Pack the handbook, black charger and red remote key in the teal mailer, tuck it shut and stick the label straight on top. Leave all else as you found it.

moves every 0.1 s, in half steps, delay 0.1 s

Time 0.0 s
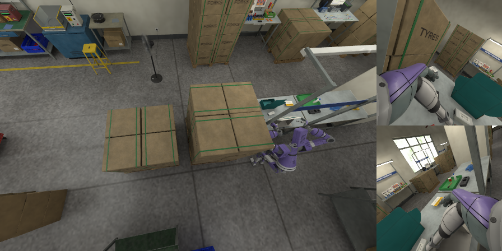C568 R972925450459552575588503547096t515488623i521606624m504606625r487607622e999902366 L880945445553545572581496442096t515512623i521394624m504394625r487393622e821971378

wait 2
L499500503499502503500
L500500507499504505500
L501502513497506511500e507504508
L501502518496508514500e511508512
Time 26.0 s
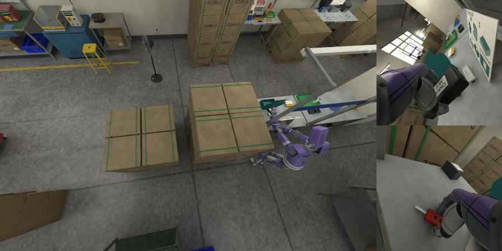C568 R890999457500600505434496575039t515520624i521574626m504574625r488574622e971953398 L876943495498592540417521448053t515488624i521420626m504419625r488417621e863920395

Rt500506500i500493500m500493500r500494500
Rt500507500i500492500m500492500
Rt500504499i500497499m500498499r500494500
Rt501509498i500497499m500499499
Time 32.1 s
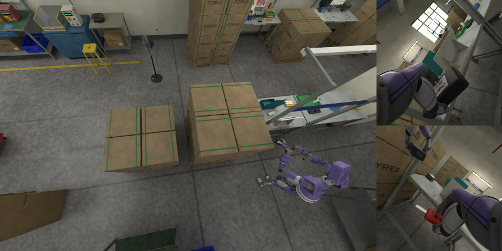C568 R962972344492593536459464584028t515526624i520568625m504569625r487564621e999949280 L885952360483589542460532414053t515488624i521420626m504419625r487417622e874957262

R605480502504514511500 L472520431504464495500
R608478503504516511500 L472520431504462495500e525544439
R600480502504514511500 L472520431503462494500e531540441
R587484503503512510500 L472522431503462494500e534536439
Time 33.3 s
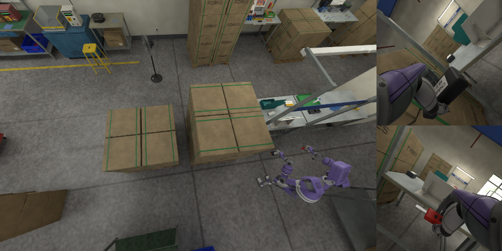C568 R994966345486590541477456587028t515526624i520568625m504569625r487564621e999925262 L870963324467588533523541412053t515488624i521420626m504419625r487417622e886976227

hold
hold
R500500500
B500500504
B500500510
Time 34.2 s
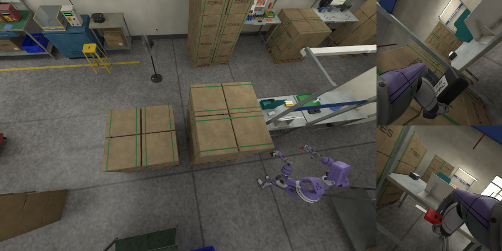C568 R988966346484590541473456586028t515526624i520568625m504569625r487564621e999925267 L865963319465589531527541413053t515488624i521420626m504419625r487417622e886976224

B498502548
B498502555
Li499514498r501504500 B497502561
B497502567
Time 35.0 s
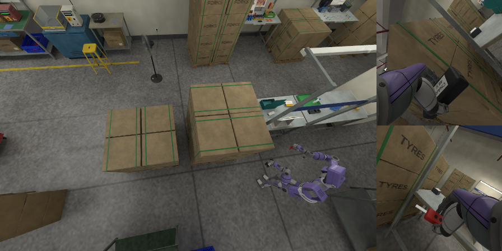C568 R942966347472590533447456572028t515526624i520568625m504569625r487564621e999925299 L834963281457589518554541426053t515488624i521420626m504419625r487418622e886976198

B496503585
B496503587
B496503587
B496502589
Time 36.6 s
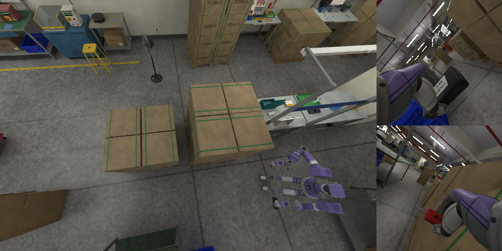C568 R842966279456590498410456502028t514525624i521568625m504569625r488564622e942925329 L828963153460589477591541497053t515488624i521420626m504419625r487418622e925976143

B498501534
B499501527
B499500519
B500500511
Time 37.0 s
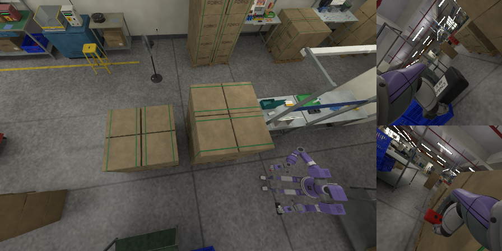C568 R836966266457590494410456493028t514525624i521568625m504569625r488564622e930925326 L835963140462589473591541507053t515488624i521420626m504419625r487418622e932976140

hold
hold
hold
hold
hold
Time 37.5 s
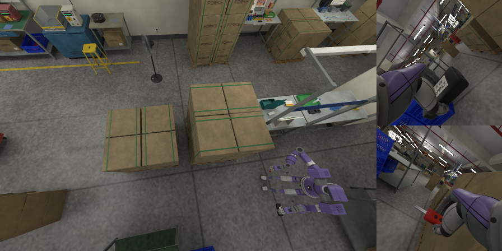C568 R835966264457590493410456491028t514525624i521568625m504569625r488564622e928925326 L836963138463589472591541508053t515488624i521420626m504419625r487418622e933976139

Rt501509498e507516496
Re515536489
Re521554481
Re523562475
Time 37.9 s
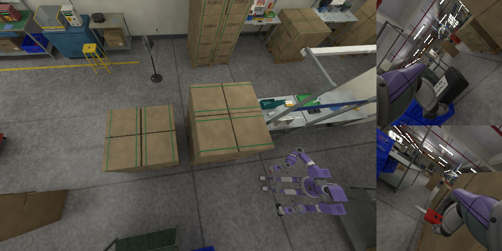C568 R835966264457590492410456491028t515525624i521568625m504569625r488564622e929928325 L836963138463589472591541508053t515488624i521420626m504419625r487418622e933976139

R500500500e526570469
Re524574461
Re524576454
Re523580443
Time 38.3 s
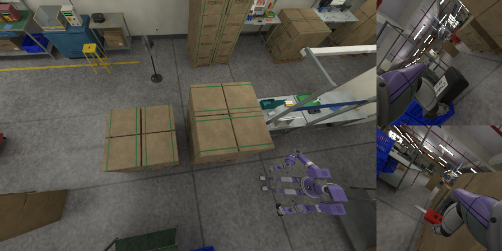C568 R835966264457590492410456491028t515525624i521568625m504569625r488564622e934941319 L836963138463589472591541508053t515488624i521420626m504419625r487418622e933976139

Re519578436
Re515574429
Re511572422
Re507568415
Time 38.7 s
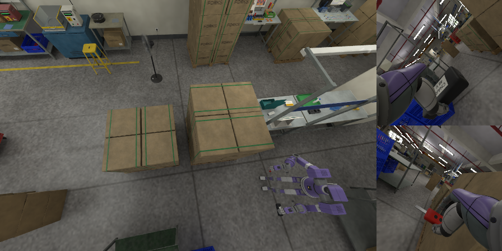C568 R835966264457590492410456491028t515525624i521568625m504569625r488564622e938957306 L836963138463589472591541508053t515488624i521420626m504419625r487418622e933976139

Re503564408
Re497548419
Rt501509498i500495499
Ri500496499
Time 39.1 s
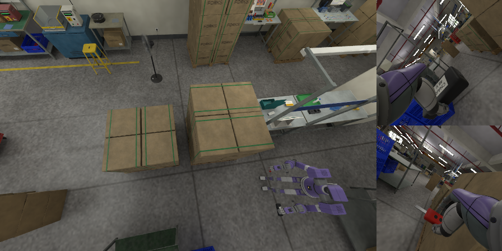C568 R835966264457590492411456491028t515525624i521568625m504569625r488564622e939970289 L836963138463589472591541508053t515488624i521420626m504419625r487418622e933976139

hold
hold
hold
B501500500
B504500500
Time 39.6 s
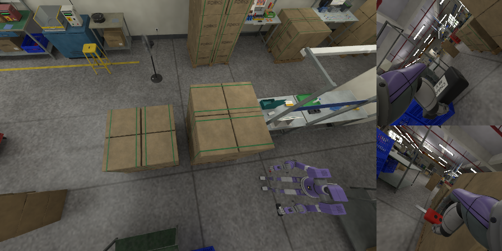C568 R835966264457590493410456491028t515525624i521568625m504569625r488564622e939970288 L836963138463589472591541508053t515488624i521420626m504419625r487418622e933976139

B507500500
B511501500
B515501501
B519501501
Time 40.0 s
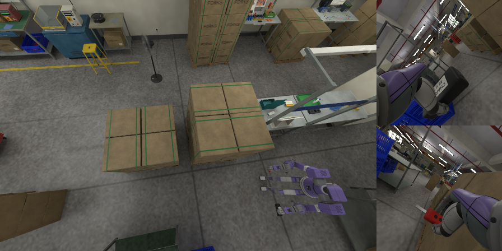C568 R831966264457590493411456491028t515525624i521568625m504569625r488564622e937970288 L833963137463589472591541508053t515488624i521420626m504419625r487418622e931976139

B522501501
B526502501
B530502501
B534502501
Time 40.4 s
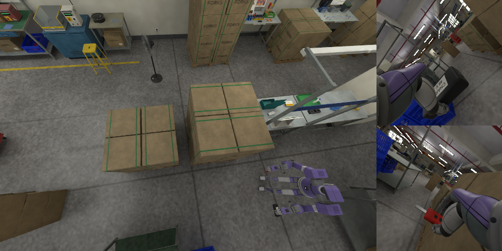C568 R822966262457590492411456491028t515525624i521568625m504569625r488564622e928970287 L824963136463589472591541509053t515488624i521420626m504419625r487418622e922976138

B537502502
B540503502
B543503502
B546503502
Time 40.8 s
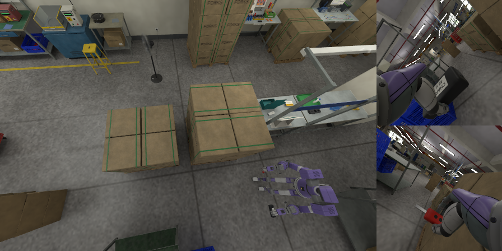C568 R806966260457590492411456491028t515525624i521568625m504569625r488564622e912970285 L809963134463589472591541509053t515488624i521420626m504419625r487418622e908976136

B549503502
B553503502
B556503502
B559503503
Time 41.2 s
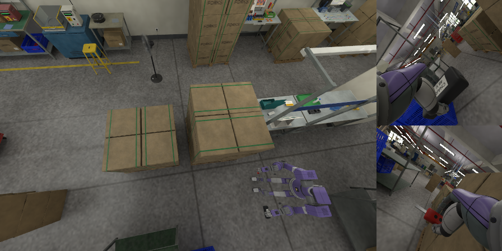C568 R788966258457590492411456490028t515525624i521568625m504569625r488564622e892970283 L791963131463589472591541510053t515488624i521420626m504419625r487418622e889976134

B560504503
B564504503
B565504502
B568504503
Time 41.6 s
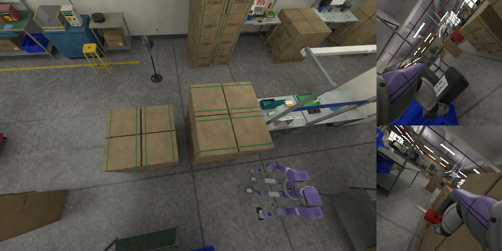C568 R763966254457590492411456489028t515525624i521568625m504569625r488564622e867970280 L767963128464589471591541510053t515488624i521420626m504419625r487418622e864976131

B570504503
B571504503
B572505503
B573505503
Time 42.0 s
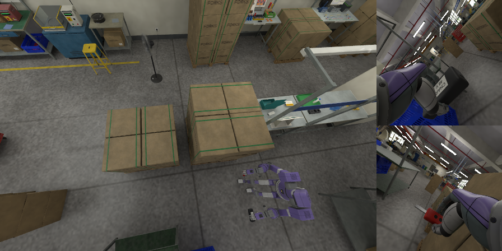C568 R730966249457590491411456489028t515525624i521568625m504569625r488564622e838970276 L735963123464589471591541511053t515488624i521420626m504419625r487418622e836976128

B575505503
B578505503
B580505503
Rt499508498 B580505503
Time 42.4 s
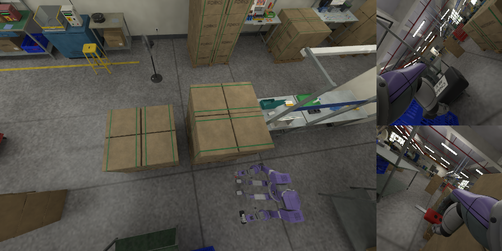C568 R699965244457590491411456488028t515525624i521568625m504569625r488564622e807970272 L705963118464589471591541512053t515488624i521420626m504419625r487418622e806976123

B579505504
B581505504
B582505504
B581505503
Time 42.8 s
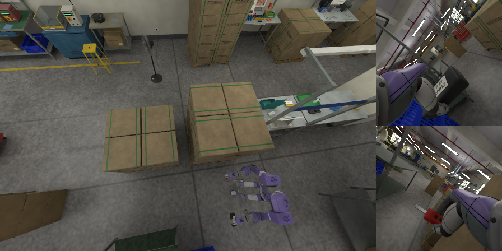C568 R666965238457590490411456487028t515525624i521568625m504569625r488564622e773970267 L674963112464589470590541513053t515488624i521420626m504419625r487418622e774976119

B581505503
B581505503
B580505503
B581505504
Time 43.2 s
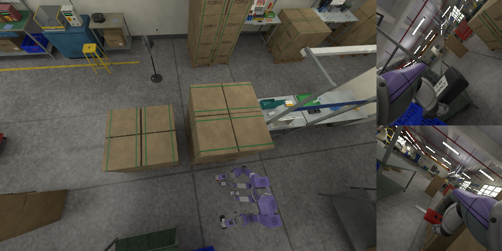C568 R632966232457590490411456486028t515525624i521568625m504569625r488564622e739970262 L641963106465589470590541514053t515488624i521420626m504419625r487418622e742976114

B580505504
B577505503
B577504503
B577504503
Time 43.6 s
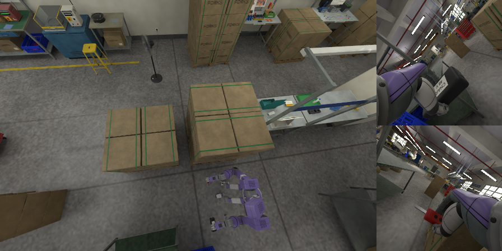C568 R603966226458590490411457485028t515525624i521568625m504569625r488564622e706970257 L613963100465589470590540515053t515488624i521420626m504419625r487418622e710976108

B576505503
B574505503
B572505503
B569504503
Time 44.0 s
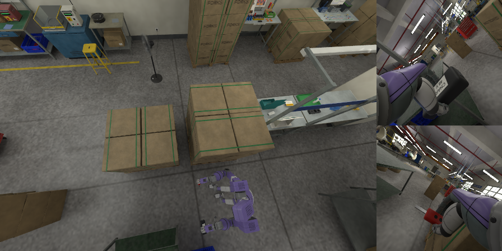C568 R568966219458590489411456484028t515525624i521568625m504569625r488564622e675970252 L580963093465589469590541515053t515488624i521420626m504419625r487418622e680976103

Rt501509498 B567504503
B566504503
B562504503
B561504502
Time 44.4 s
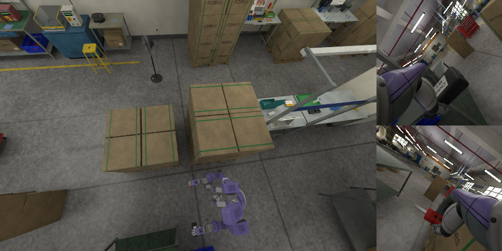C568 R541966213458590489411456484028t515525624i521568625m504569625r488564622e647970247 L553963088466589469590541516053t515488624i521420626m504419625r487418622e654976098

B556503502
B554503502
B552503503
B549503502
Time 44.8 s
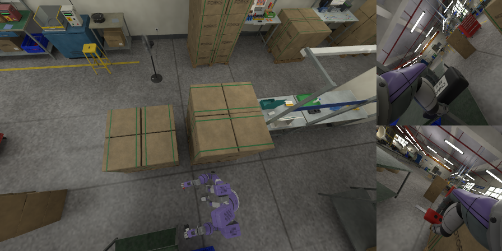C568 R518966208458590489412456483028t515525624i521568625m504569625r488564622e622970242 L531963083466589469590541517053t515488624i521420626m504419625r487418622e630976094

B546503502
B543503502
B540502502
B536502501
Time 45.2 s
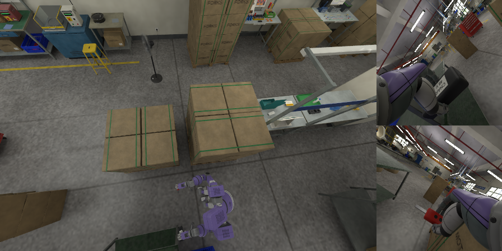C568 R499966204458590488412456482028t515525624i521568625m504569625r488564622e603970238 L513963079466589469590541517053t515488624i521420626m504419625r487418622e612976090

B533502501
B529502501
B525502501
B522501501
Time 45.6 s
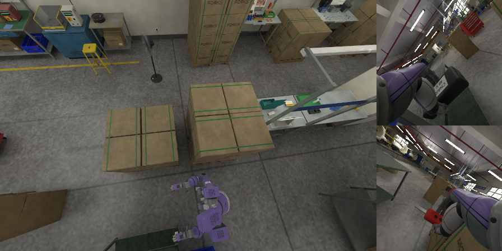C568 R486966201458590488412456482028t515525624i521568625m504569625r488564622e589970236 L500963076466589469590541518053t515488624i521420626m504419625r487418622e598976087

B518501501
B515501501
B511501500
B507500500
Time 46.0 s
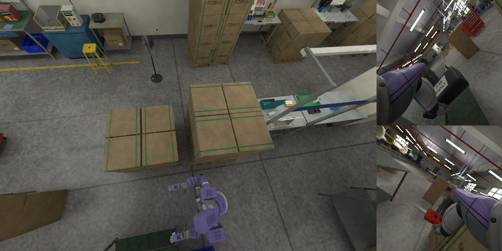C568 R479966199458590488412456482028t515525624i521568625m504569625r488564622e581970234 L493963074466589468590541518053t515488624i521420626m504419625r487418622e591976086

hold
B502500500
B504500500
B509500500
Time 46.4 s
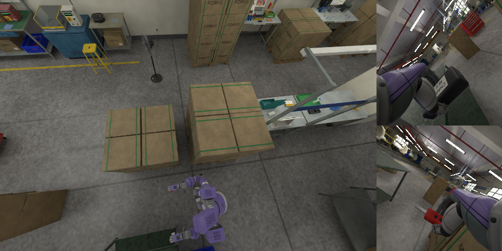C568 R478966199458590488412456482028t515525624i521568625m504569625r488564622e579970234 L492963074466589468590541518053t515488624i521420626m504419625r487418622e589976085

B514500500
B518501500
B521501500
B525500500
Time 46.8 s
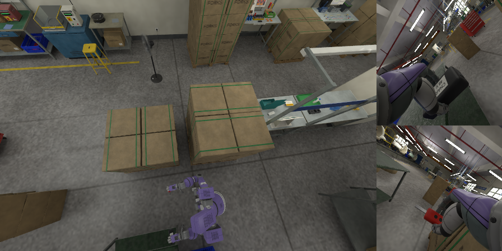C568 R472966198458590488412456482028t515525624i521568625m504569625r488564622e574970233 L486963073466589468590541518053t515488624i521420626m504419625r487418622e584976085

B530500500
B534500500
B537501500
B540501500
